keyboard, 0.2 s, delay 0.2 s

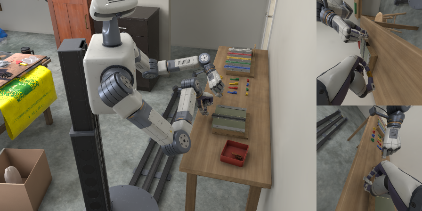R 227 880 1328, 22 97 -13, 53 0 85, 6, tips 15 32 124, 16 61 126, 7 44 66, -10 41 58, -21 40 53. L 348 864 1466, 68 70 -20, 29 0 96, 8, tips 18 -30 107, 19 -62 109, 7 -45 63, -10 -43 56, -22 -42 50. Base. Camera 925, -1 54 84, 100 1 0

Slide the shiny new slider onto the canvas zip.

R> d4 f2 s5 q4 x6 middle 0 1 0 ring -1 1 0 L> x8
